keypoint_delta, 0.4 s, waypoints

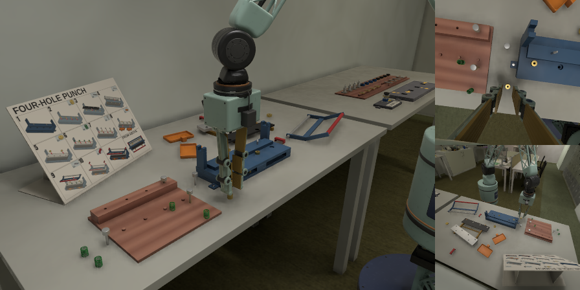R 36 435 785, 1 100 1, 70 -1 71, 29. Base. Camera 486, 0 39 92, 100 0 0

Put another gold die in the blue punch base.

R501517502497500498498501496 B500500500
